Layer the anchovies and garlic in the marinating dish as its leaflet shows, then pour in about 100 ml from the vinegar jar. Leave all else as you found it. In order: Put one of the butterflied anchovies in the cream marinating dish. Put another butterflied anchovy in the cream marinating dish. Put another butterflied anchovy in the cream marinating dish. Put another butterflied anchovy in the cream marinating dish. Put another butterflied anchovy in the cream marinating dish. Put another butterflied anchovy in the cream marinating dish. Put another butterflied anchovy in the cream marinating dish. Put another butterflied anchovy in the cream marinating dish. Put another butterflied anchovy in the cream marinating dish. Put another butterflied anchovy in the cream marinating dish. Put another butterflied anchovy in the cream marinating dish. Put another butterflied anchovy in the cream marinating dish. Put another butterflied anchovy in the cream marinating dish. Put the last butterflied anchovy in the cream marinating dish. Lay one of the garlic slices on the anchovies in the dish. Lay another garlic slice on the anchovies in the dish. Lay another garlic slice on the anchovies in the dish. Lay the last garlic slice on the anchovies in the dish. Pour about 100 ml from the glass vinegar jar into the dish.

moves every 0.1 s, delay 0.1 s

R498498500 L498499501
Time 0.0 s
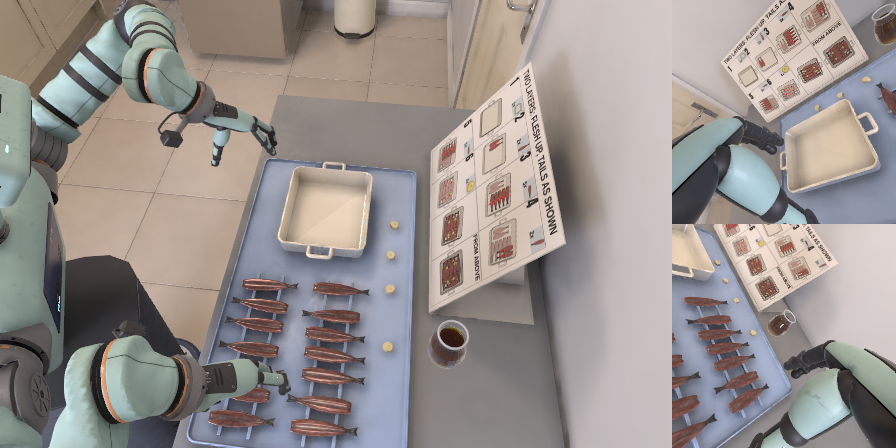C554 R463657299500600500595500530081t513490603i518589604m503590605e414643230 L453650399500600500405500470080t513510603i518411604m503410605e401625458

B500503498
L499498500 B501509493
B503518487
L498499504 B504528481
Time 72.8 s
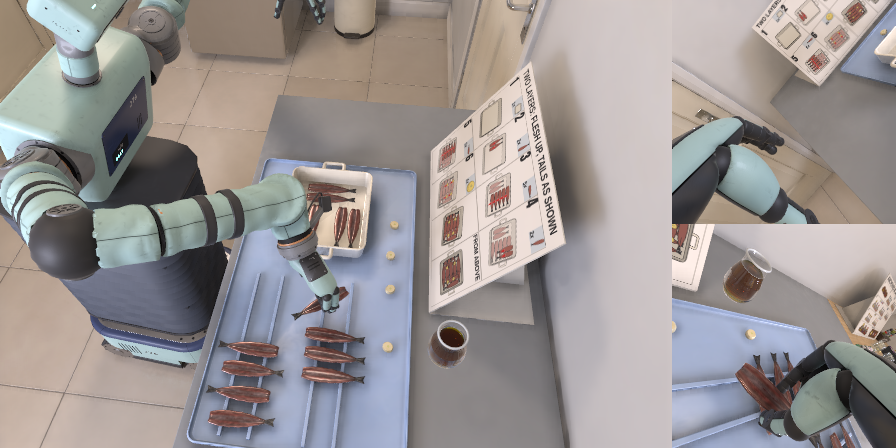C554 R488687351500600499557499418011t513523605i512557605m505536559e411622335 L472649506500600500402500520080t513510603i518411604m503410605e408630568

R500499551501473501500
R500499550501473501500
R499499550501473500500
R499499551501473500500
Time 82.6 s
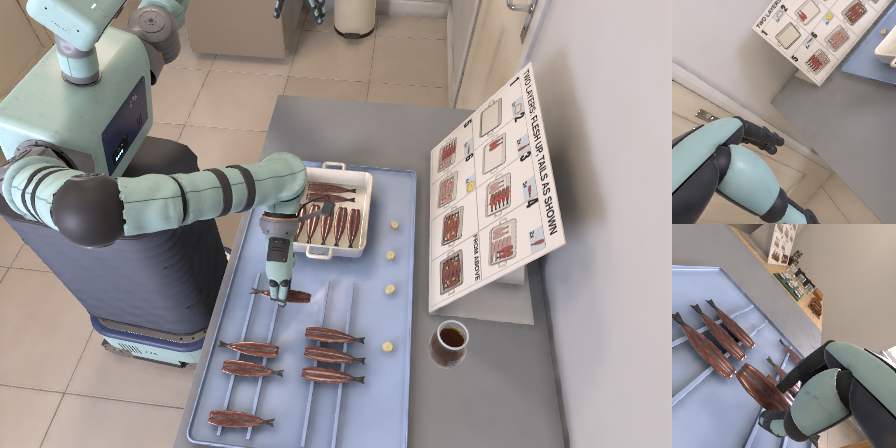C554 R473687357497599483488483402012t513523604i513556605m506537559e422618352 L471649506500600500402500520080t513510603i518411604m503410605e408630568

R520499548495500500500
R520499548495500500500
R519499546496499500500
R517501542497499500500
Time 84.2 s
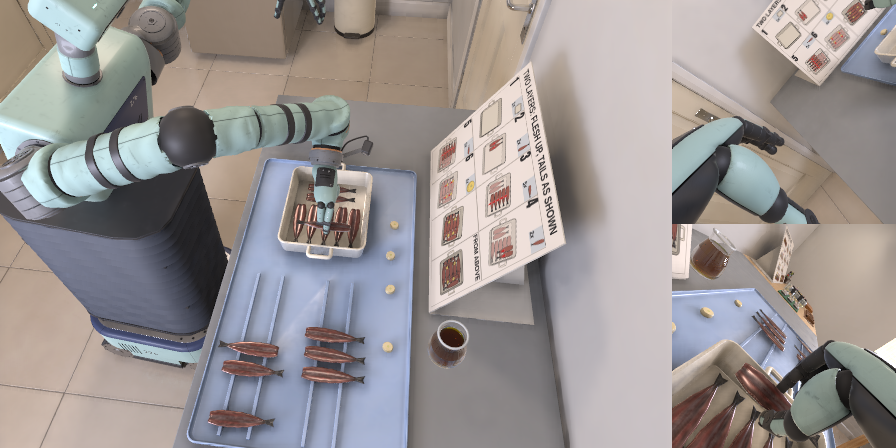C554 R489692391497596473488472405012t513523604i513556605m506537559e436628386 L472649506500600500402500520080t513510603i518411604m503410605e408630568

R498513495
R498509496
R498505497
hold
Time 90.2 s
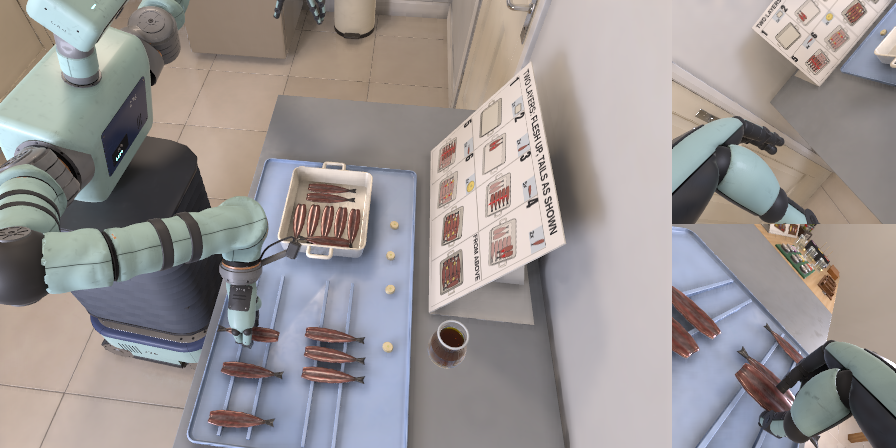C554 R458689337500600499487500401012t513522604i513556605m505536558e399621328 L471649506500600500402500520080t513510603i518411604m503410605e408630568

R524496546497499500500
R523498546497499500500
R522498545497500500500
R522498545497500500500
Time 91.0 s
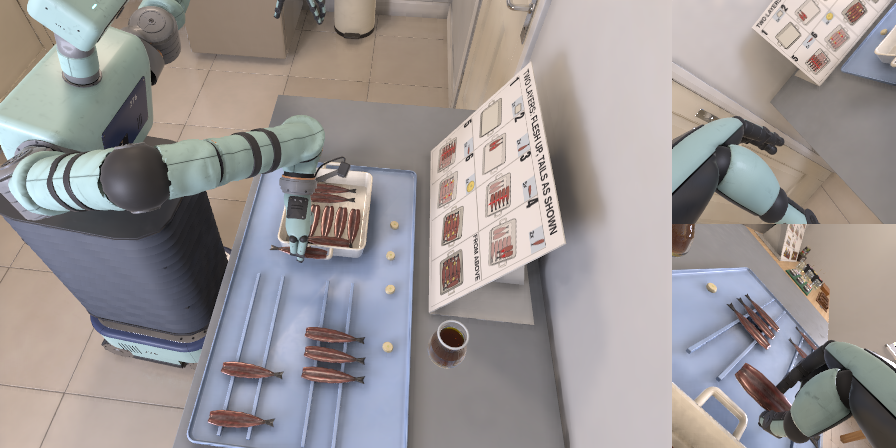C554 R480687379498599489488489401012t513522604i513556605m505536558e430620367 L472649506500600500402500520080t513510603i518411604m503410605e408630568

R519501539498499499500
R515502530
R510503520
R505502510500500499500
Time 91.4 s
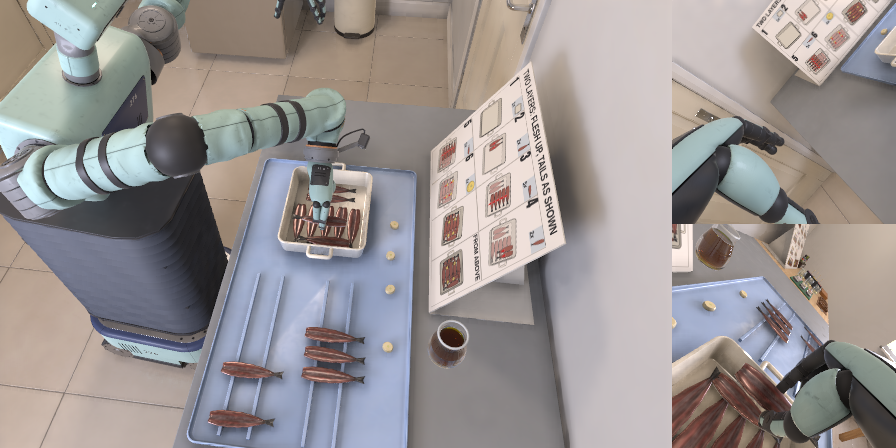C554 R487688394498599486488486402012t513522604i513556605m505536558e435624381 L472649507500600500402500520080t513510603i518411604m503410605e408630568

hold
R499499499
hold
hold
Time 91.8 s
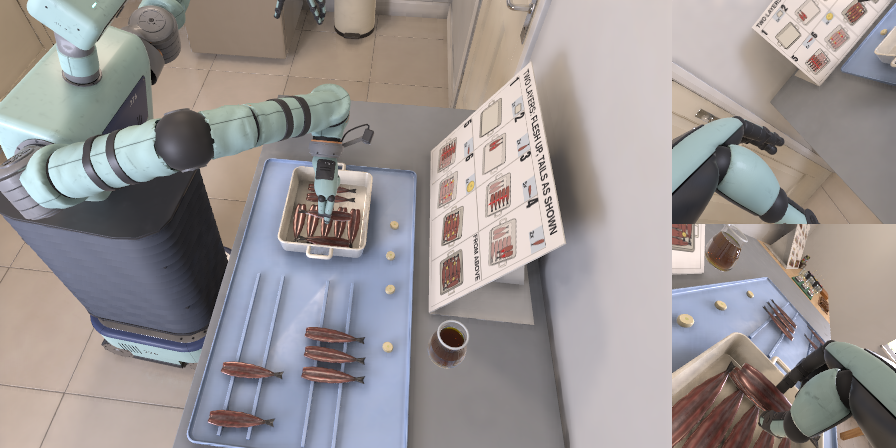C554 R489689397498599486488486402012t513522604i513556605m505536558e435626384 L472649506500600500402500520080t513510603i518411604m503410605e408630568

R499501498
R499504498
R498509497
R498512496
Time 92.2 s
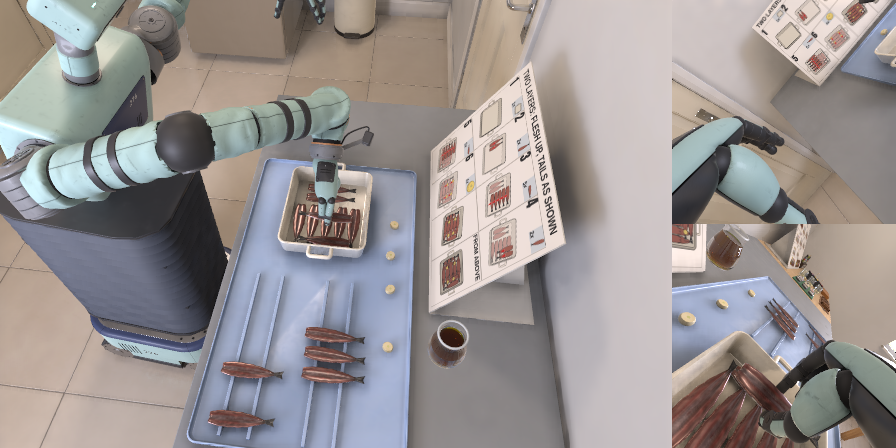C554 R489692397498599486488486402012t513522604i513556605m505536558e436628383 L472649506500600500402500520080t513510603i518411604m503410605e408630569

R499514496
R499514496
R498510497
R498505498
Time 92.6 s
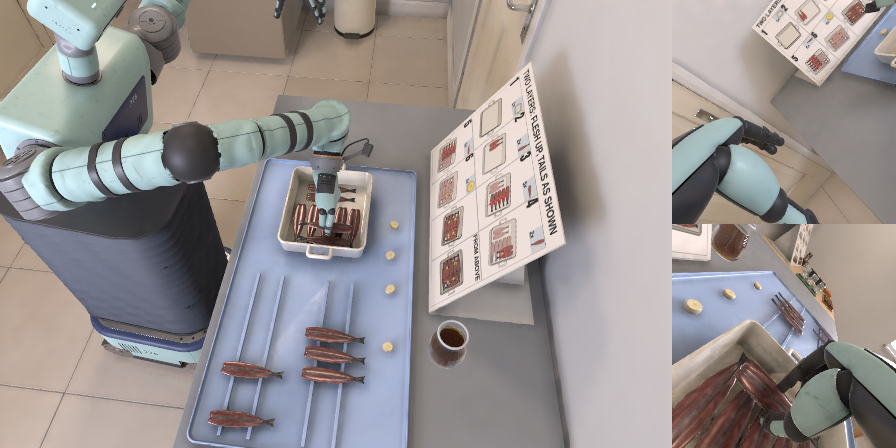C554 R489697395498599486488486402012t513522604i513556605m505536558e437631382 L472649506500600500402500520080t513510603i518411604m503410605e408630568

R498501499
hold
hold
Ri500498500
Rt500501500i500499500
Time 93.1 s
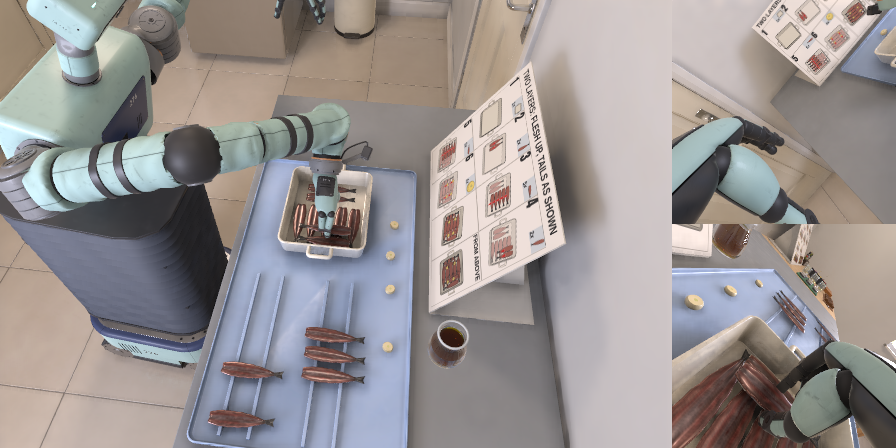C554 R489698395498599486488486402012t513522604i513556605m505536558e437632382 L472649506500600500402500520080t513510603i518411604m503410605e408630569

Rt500499500i500501500
Rt500498500i500501500
Rt500498500i500502500
hold
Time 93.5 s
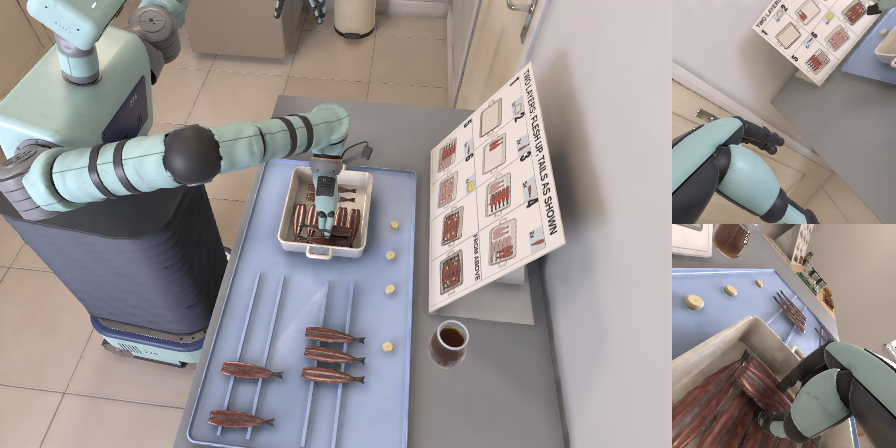C554 R489698395498599486488486402014t512521604i513558605m505536558e437632382 L472649506500600500402500520080t513510603i518411604m503410605e408630569

Rt500499500m500500501
R499493500t500499500i500501500m500500502
R498485500t500499500
R495477496i500501500m500500502
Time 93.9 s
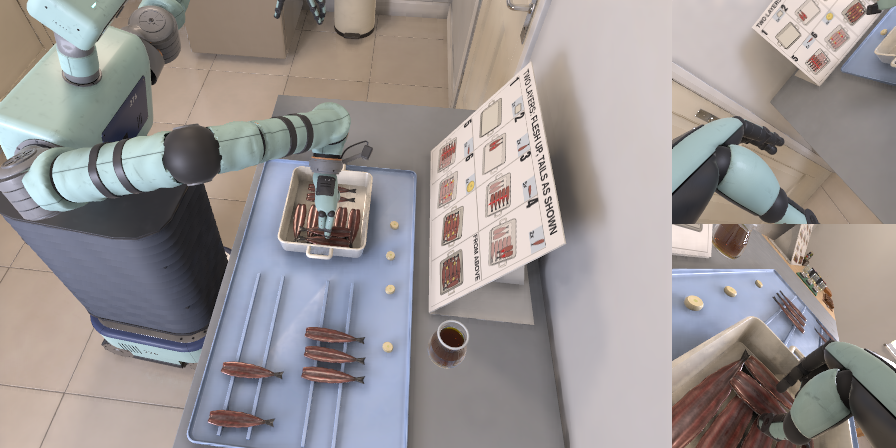C554 R489697395498599486488486402016t512520604i513559605m505536559e437631382 L472649506500600500402500520080t513510603i518411604m503410605e408630568

R492472488501500500500m500500502
R486481473502500500500
R480493460502500500500
R478499455502501500500e485495454
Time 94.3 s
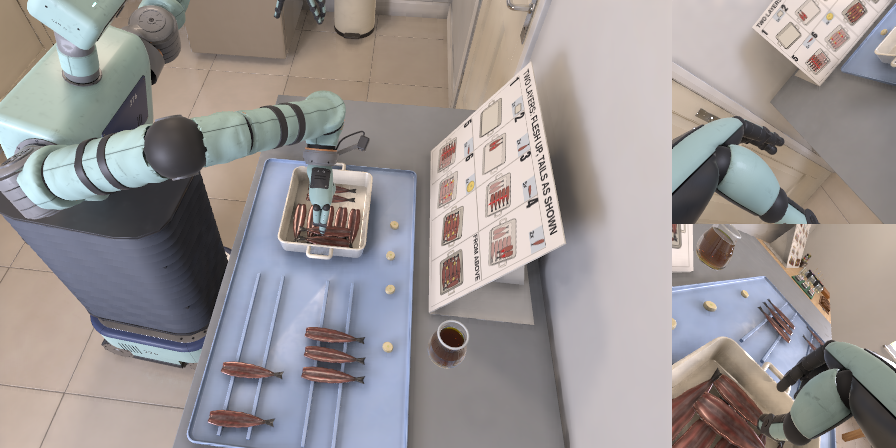C554 R486688390499599488488488401017t512519604i513560605m505536562e433623375 L472649507500600500402500520080t513510603i518411604m503410605e408630569

R477500454503501500500
R477500454503501500500
R478499455502501500500
R477499455502500500500
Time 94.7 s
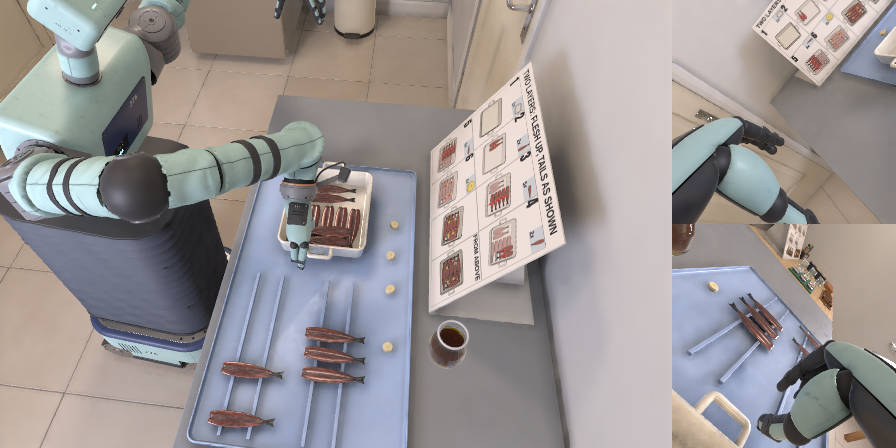C554 R476689367500600492487492401017t512519604i513560605m505536562e422620350 L472649506500600500402500520080t513510603i518411604m503410605e407630569

R477500455502500500500
R478500455503501500500
R478500455
R478500455502501500500
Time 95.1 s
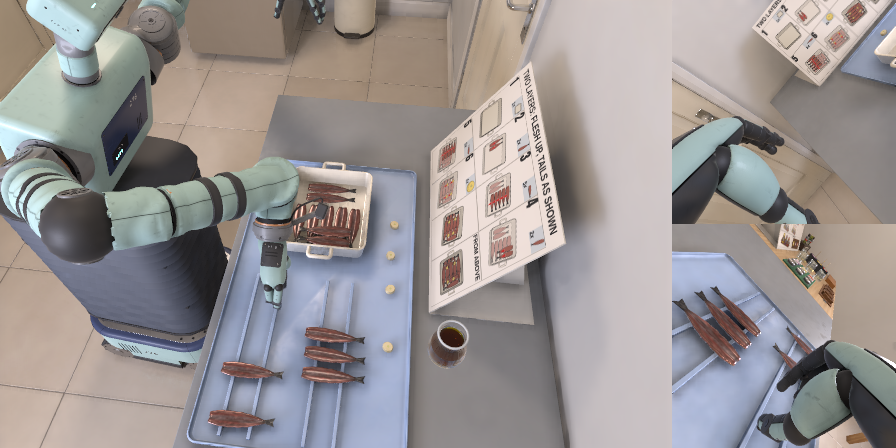C554 R466689348500600497487497401017t512519604i513560605m505536562e408620334 L472649506500600500402500520080t513510603i518411604m503410605e408630569

R478501456502500500500
R480505460502500500500
R483508466
R487508476
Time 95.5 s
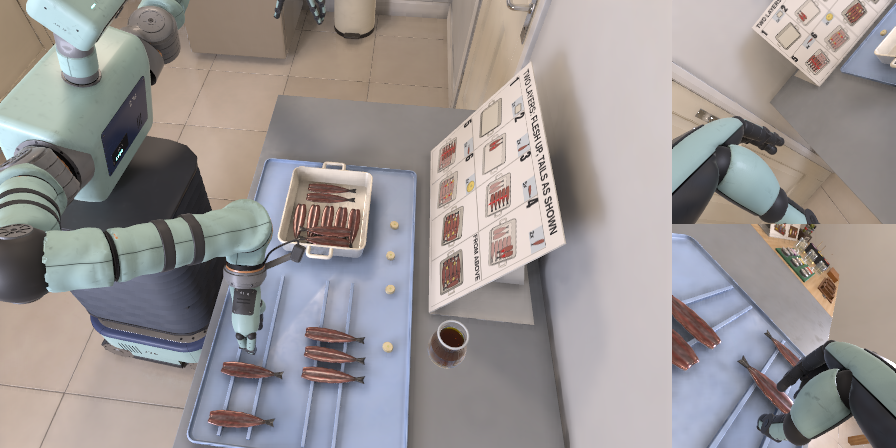C554 R458691329500600500487500401017t512519604i513560605m505536562e394623324 L471649506500600500402500520080t513510603i518411604m503410605e408630569

R492506486
R496503494
hold
hold
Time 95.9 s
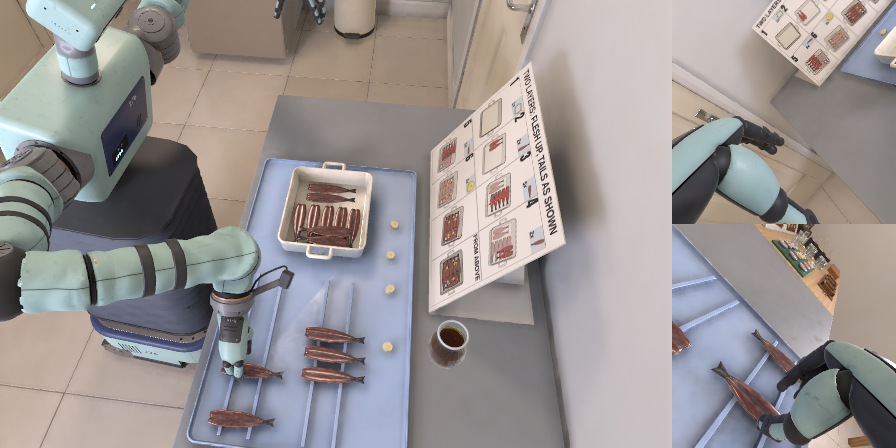C554 R455694324500600500487500401017t512519604i513560605m505536562e392624323 L472649506500600500402500520080t513510603i518411604m503410605e408630568

hold
hold
R499502500
R499506499500501500500
R499511499
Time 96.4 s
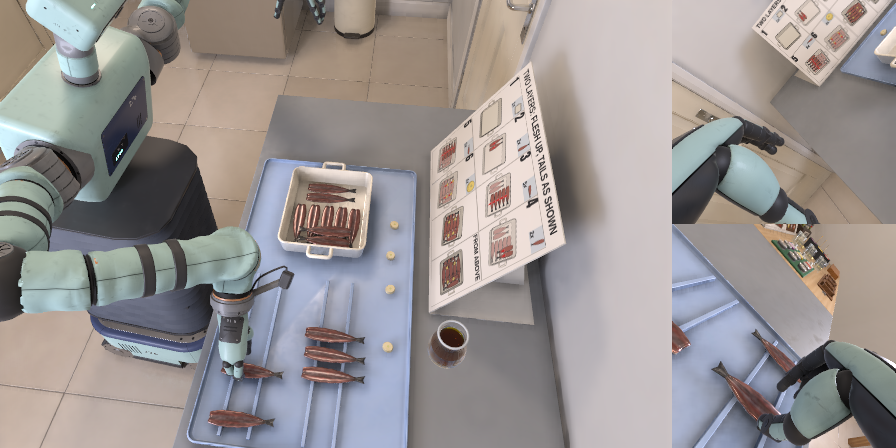C554 R455694324500600500486500401017t512519604i513560605m505536562e392624323 L471649506500600500402500520080t513510603i518411604m503410605e408630568

R499514499
R499511499
R499507500
R499503500
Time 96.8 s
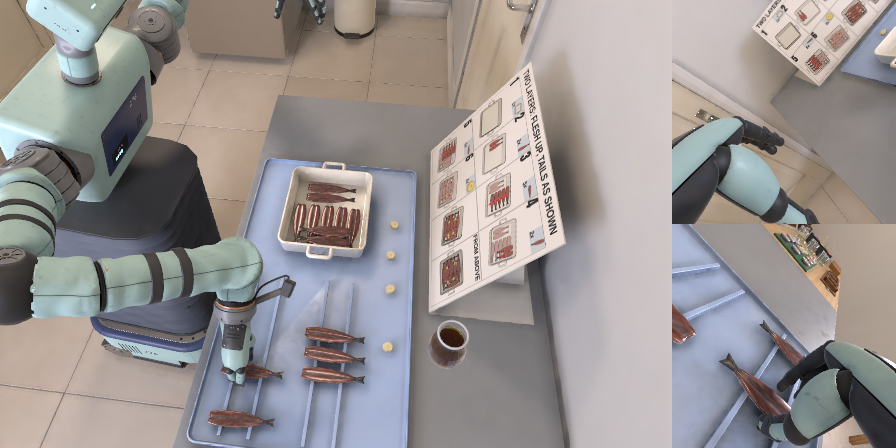C554 R455700323500600499486499401017t512519604i513560605m505536562e394626322 L472649506500600500402500520080t513510603i518411604m503410605e408630568

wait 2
Rt500502500i500497500
Ri500498500
Rt501503500i501496500m500500499
Rt500503500i500497500m500500501
Ri500496499m500501500
Rm500500499
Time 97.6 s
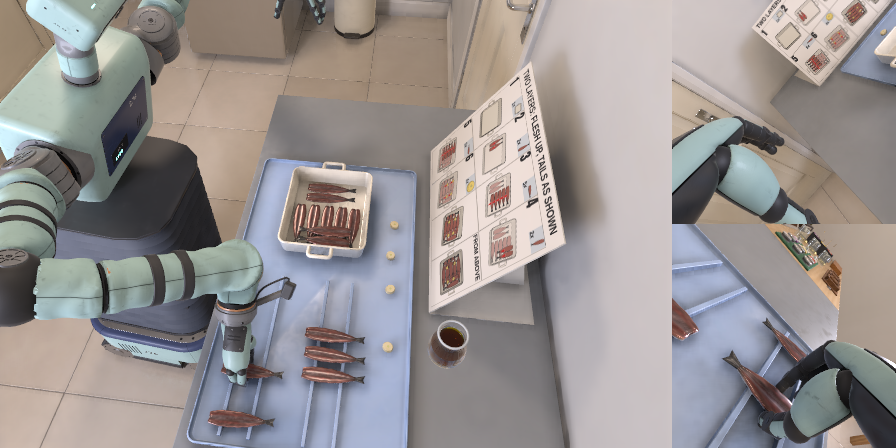C554 R455701323500600500486500401013t513522604i513557605m505536561e394627322 L472649506500600500402500520080t513510603i518411604m503410605e408630568

R499497500t500503499i500496499m500500498
R499491500i500497500m500500498
R499483501m500500498
R501472505500498500500
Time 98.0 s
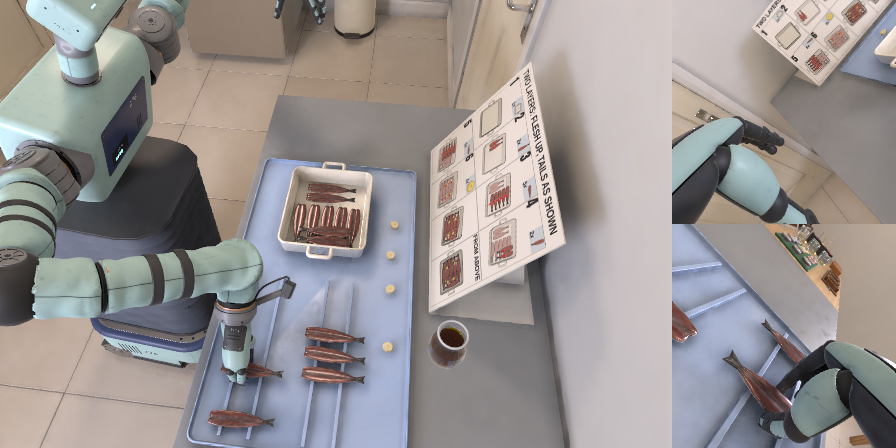C554 R455700323500600500486500401012t512522604i513556605m505536560e394626322 L472649506500600500402500520080t513510603i518411604m503410605e408630568

R504464511499495500500m500500499
R512473525498487500500
R520487540497478499500
R523495547497474499500
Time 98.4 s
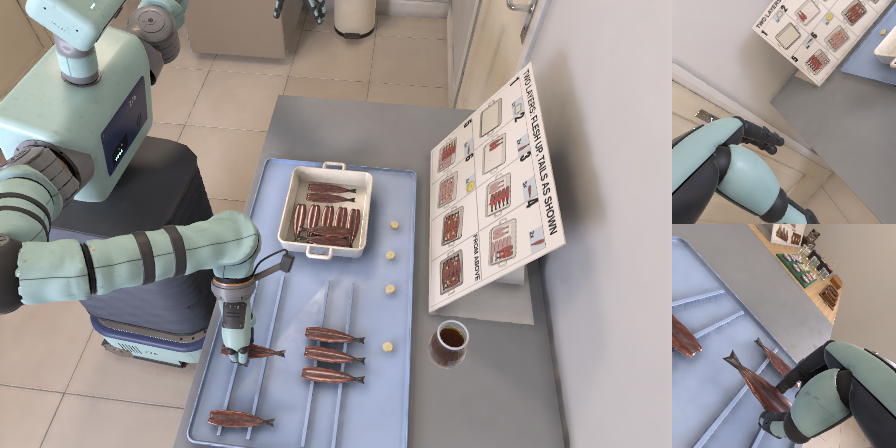C554 R458688329500600498496498400012t512522604i513556606m505536559e393621325 L471649506500600500402500520080t513510603i518411604m503410605e408630569

R523498547497474499500
R523498547497474499500
R522499548497474499500
R522499547497473499500
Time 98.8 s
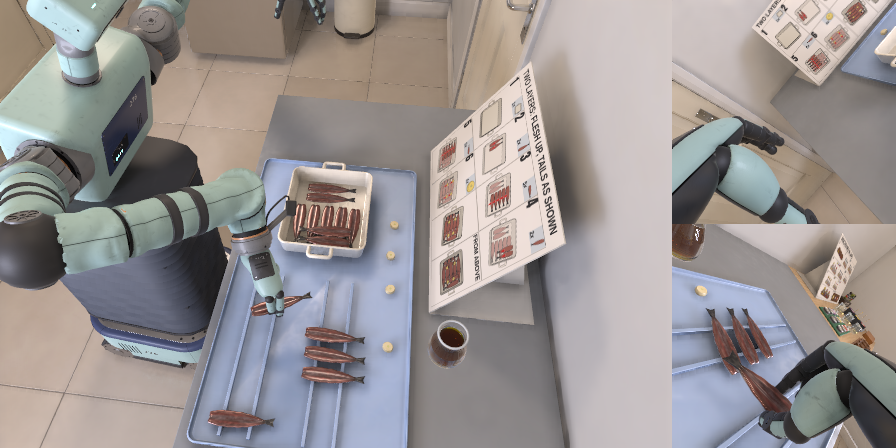C554 R470687352504600493539492408012t512522604i513556606m505536559e405618334 L472649506500600500402500520080t513510603i518411604m503410605e408630568

R523499547497473498500
R523499547498473497500
R523499547499473497500
R522499547499474496500
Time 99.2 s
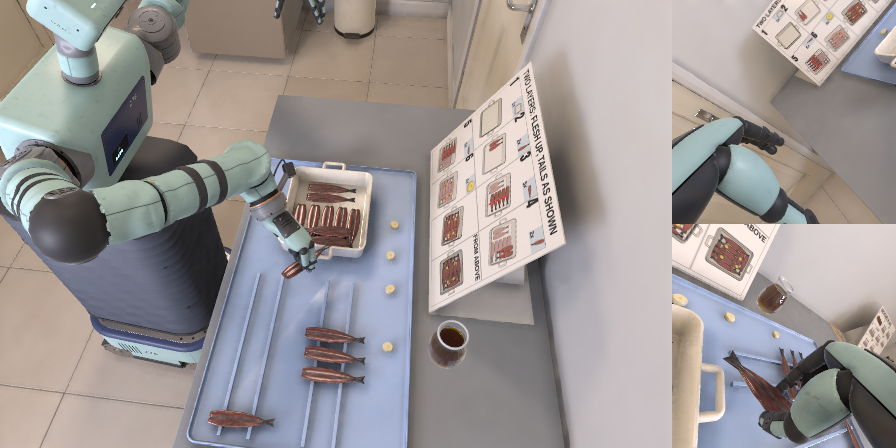C554 R480687373509599490572487432012t512522604i513556606m505536559e414618341 L472649506500600500402500520080t513510603i518411604m503410605e408630568

R522499546499474496500
R523499546499473496500
R523499545500473496500
R521501543500476497500
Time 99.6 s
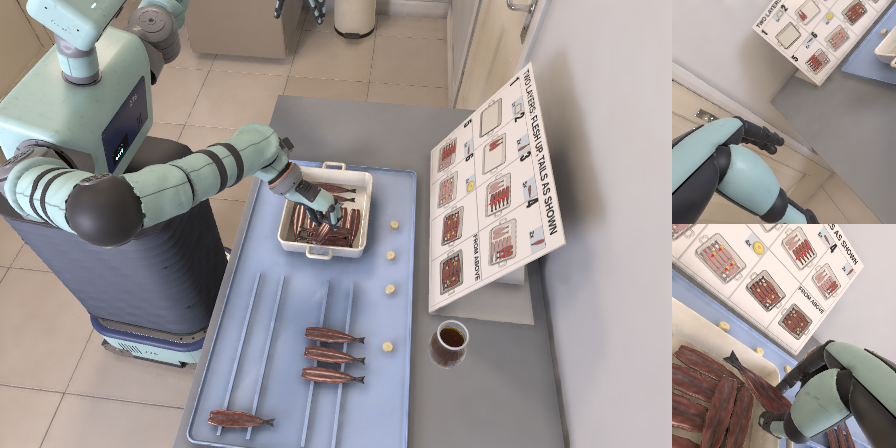C554 R491687394517598493592481466012t512522604i513556606m505536559e422621348 L472649506500600500402500520080t513510603i518411604m503410605e408630568

R519502538500481497500
R514503528500489498500
R508504517
R503502508501499499500
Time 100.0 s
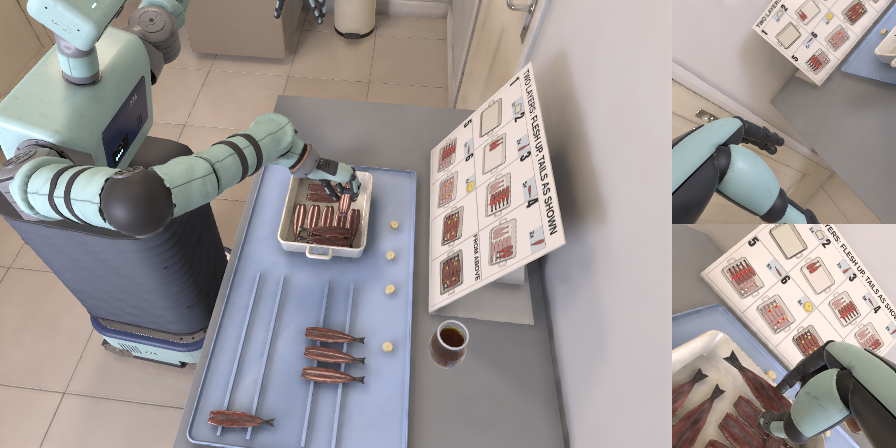C554 R498688408521598496597479487012t512522604i513556606m505536559e427624354 L472649506500600500402500520080t513510603i518411604m503410605e408630569

hold
hold
hold
R500501499
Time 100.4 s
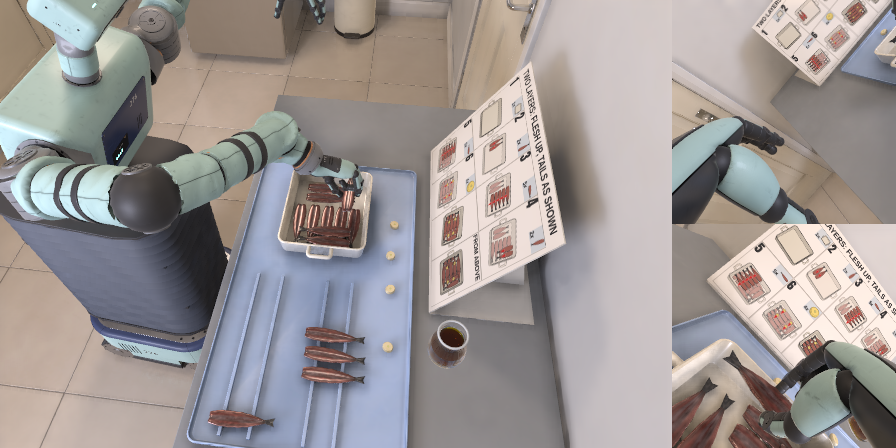C554 R499689411521598497597478488012t512522604i513556606m505536559e428625355 L472649506500600500402500520080t513510603i518411604m503410605e408630569

R501504499
R501508499
R502512498
R502514498
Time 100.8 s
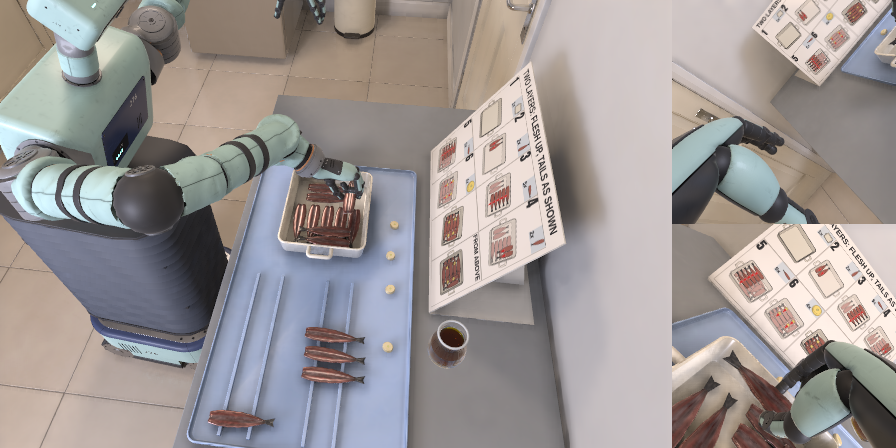C554 R500692411521598497597479488012t512522604i513556606m505536559e429627356 L472649506500600500402500520080t513510603i518411604m503410605e408630569

R502513498
R501509499
R500505499
R499502499
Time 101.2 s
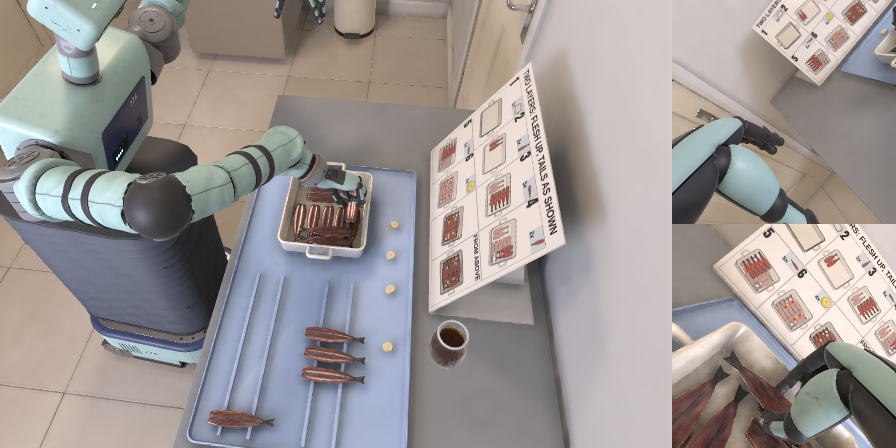C554 R501697410521598497597479488012t512522604i513556606m505536559e430631356 L472649506500600500402500520080t513510603i518411604m503410605e408630569

hold
hold
Rt500501500i501498500
Rt500499500i500499500
